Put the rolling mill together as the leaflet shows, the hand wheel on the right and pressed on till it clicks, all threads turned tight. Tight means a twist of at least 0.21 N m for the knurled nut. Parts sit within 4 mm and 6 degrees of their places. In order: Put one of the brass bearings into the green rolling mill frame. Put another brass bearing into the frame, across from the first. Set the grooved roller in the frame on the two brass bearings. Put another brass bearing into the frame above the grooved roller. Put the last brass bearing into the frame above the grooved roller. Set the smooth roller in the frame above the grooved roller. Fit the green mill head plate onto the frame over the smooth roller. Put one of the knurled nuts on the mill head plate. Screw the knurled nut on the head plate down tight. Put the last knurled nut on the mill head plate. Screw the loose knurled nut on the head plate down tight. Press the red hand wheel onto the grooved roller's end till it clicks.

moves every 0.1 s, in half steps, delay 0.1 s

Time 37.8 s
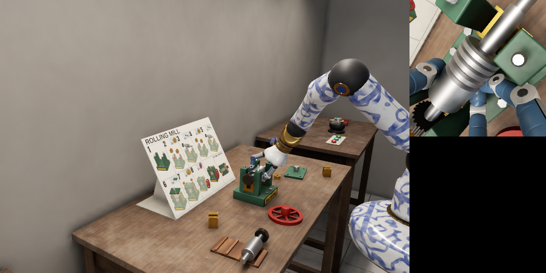C517 R556627552458587526579550464022t500455646i505504646m496503647e594523472

R500500500500500503500
R500504500500502503500
R502508499
R502506499
R502502499
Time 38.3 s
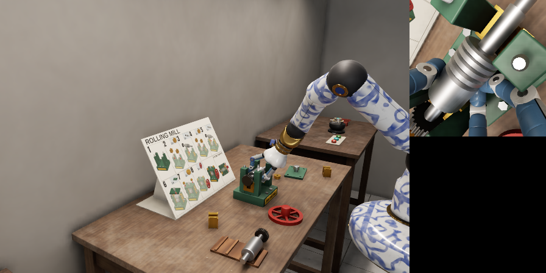C517 R555629552457586526578550463022t500455646i505504646m496503647e593524472

hold
hold
hold
R503506500
R504518499
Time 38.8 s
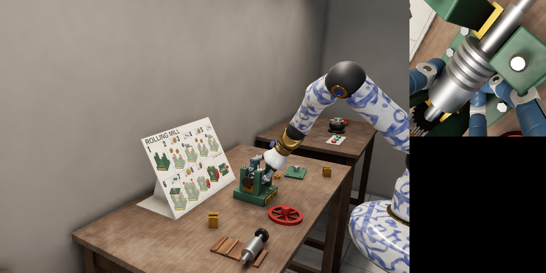C517 R555630552457586526578550463022t500455646i505504646m496503647e593525473

R504524499
R503520497501498502500
R502510499
hold
hold
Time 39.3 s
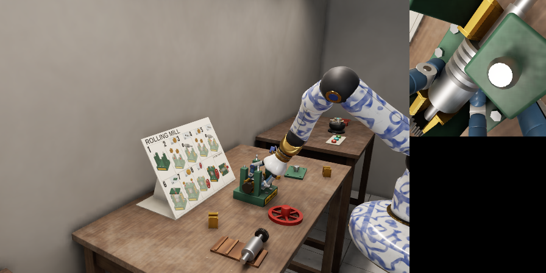C517 R556636552457586526578550464022t500454646i505504646m496503647e590529474

R502500499500500500500t500501500i487491491m515491489
Rt500481499i502500500m497501500
R500500500t500475498
Rt500475497i501501500
Rt500497500m500501500
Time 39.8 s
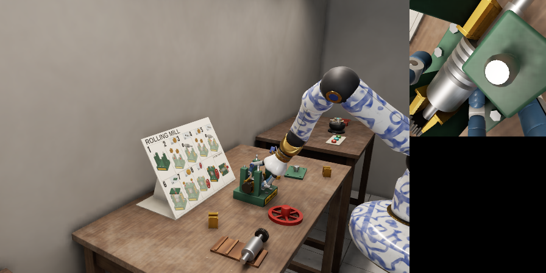C517 R556636552457586526578550464038t500435645i507505647m493503647e590529474

Rt500511502i499499500
Rt500515502i499498500
Rt500510501i499497499
Ri499498499
Ri499499499
